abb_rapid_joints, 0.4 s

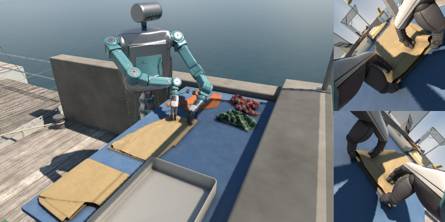R joints 65 -9 -95 68 23 -97 115, 486 45 17, 7 -4 -100, 83 -55 8, 44, tips 14 17 124, 21 77 125, 4 77 125. L joints 47 17 -34 63 63 -61 -47, 584 122 17, 5 -7 -100, -50 86 -9, 45, tips 15 -16 124, 21 -77 125, 4 -77 125. Torso joints 323. Base. Camera 1732 -482 752, -83 31 -46, 37 93 -3
T_ROB_R: MoveAbsJ [65.1,-8.9,-94.7,67.8,22.9,-97.5,115.5], vmax, fine, tool0;
T_ROB_R: g_MoveTo 44.5;
T_ROB_R: Set_thumb [14.5,17.3,124.1];
T_ROB_R: Set_index [21.3,76.5,125.2];
T_ROB_R: Set_middle [4.1,77.0,125.4];
T_ROB_L: MoveAbsJ [47.0,17.3,-34.2,63.1,62.5,-60.8,-46.8], vmax, fine, tool0;
T_ROB_L: g_MoveTo 45.1;
T_ROB_L: Set_thumb [14.9,-16.4,124.3];
T_ROB_L: Set_index [21.0,-76.5,125.2];
T_ROB_L: Set_middle [4.2,-76.6,125.2];
Set_torso [323.4];
Set_base [0.0,0.0,0.0];

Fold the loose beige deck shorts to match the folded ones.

T_ROB_R: MoveAbsJ [64.6,-9.1,-94.9,67.0,21.4,-97.4,115.3], vmax, fine, tool0;
T_ROB_R: g_MoveTo 21.6;
T_ROB_R: Set_thumb [15.5,22.3,124.1];
T_ROB_R: Set_index [21.2,68.3,125.3];
T_ROB_R: Set_middle [4.1,68.4,125.5];
T_ROB_L: MoveAbsJ [46.7,16.9,-33.6,62.1,63.7,-59.8,-48.3], vmax, fine, tool0;
T_ROB_L: g_MoveTo 21.6;
T_ROB_L: Set_thumb [14.8,-23.3,124.3];
T_ROB_L: Set_index [20.9,-68.8,125.3];
T_ROB_L: Set_middle [4.2,-68.8,125.4];
Set_base [0.0,-0.1,0.0];
